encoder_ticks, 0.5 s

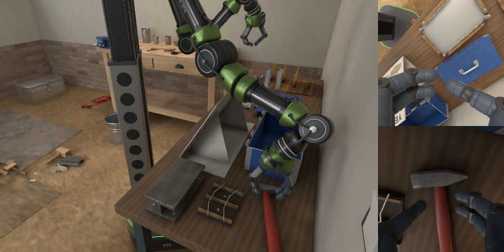R joints 51 31 46 -25 -111 -37, 350 -628 39, -3 1 -100, 96 -27 -4, 41, tips 0 -30 146, 12 28 147, -12 28 147. L joints -30 14 123 -25 -103 -153, 489 38 325, 0 0 -100, 99 17 0, 13, tips 0 16 129, 12 -14 130, -12 -14 130. Torso joints 789. Base. Camera 79 -1107 551, 7 87 -50, 100 -9 -2
2631,2397,2571,1768,787,1622,41,0,-30,146,12,28,147,-12,28,147,1709,2204,3448,1767,880,302,13,0,16,129,12,-14,130,-12,-14,130,789,0,0,2048

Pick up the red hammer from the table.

2629,2419,2491,1777,840,1648,42,0,-30,146,12,29,147,-12,29,147,1709,2204,3448,1767,880,302,13,0,16,129,12,-14,131,-12,-14,131,789,0,0,2048
